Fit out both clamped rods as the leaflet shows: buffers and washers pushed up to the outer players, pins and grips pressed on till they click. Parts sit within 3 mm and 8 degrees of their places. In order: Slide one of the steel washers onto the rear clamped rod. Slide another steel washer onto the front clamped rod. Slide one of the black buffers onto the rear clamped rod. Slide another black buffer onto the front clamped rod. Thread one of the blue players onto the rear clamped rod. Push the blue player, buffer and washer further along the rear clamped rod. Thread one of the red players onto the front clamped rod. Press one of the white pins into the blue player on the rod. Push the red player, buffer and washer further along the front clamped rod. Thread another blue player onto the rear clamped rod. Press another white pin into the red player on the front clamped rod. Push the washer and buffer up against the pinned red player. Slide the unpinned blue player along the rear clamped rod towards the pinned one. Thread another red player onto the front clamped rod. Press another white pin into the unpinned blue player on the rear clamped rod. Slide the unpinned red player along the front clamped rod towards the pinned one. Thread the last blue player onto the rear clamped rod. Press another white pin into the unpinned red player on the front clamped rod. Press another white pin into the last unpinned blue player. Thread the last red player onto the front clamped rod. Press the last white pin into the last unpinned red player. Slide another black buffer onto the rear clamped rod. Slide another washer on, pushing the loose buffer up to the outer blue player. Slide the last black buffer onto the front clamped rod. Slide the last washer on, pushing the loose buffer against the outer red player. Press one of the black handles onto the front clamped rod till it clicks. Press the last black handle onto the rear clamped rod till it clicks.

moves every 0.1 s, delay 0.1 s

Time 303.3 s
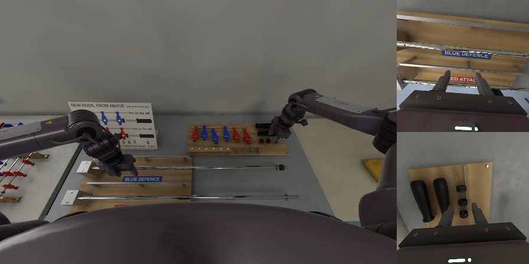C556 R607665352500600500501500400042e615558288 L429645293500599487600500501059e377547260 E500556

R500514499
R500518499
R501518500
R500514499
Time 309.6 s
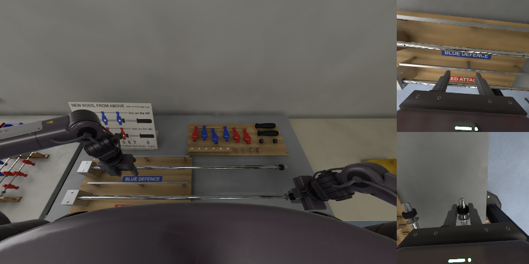C555 R604660275500600500501500400026e633548220 L429645294500599487600500501059e377547262 E500556

hold
hold
hold
R499494499
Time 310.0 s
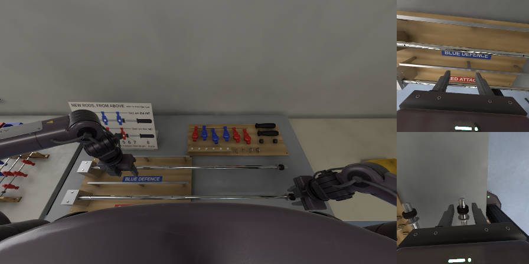C555 R604659275500600500501500400042e633548220 L429645294500599487600500501059e377547262 E500556

R499483499e497502489
R496475502500499500500
R490473508500497500500
R480479516500491500489
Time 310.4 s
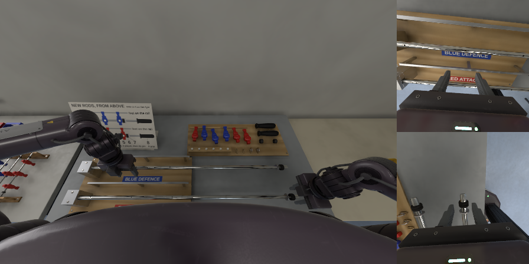C555 R602650277500600501503501400042e633549218 L429645294500599487600500501059e377547262 E500556

R470490526500485500500
R464498533500481500500
R461500535499480500500
R459500535500480500500
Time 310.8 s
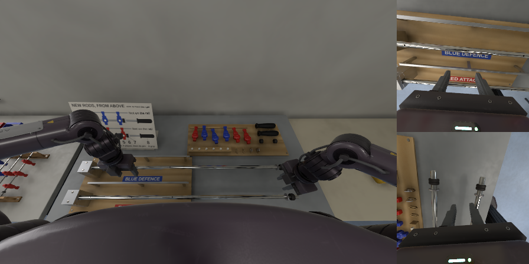C556 R587648290500600500529500404031e635551242 L429645294500599487600500501059e377547262 E500556

R458500535500480500500
R458500534500480500500e481501569
R458500535501479500500
R459500536501479500500
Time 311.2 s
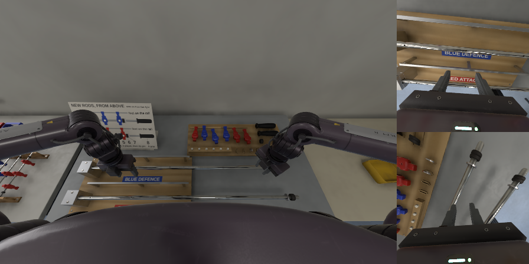C556 R569648306500600500557500418031e628551272 L429645294500599487600500501059e377547261 E500556

R459500535500480500500
R459501535500479501500
R459503536500478501500
R460506535501479500500
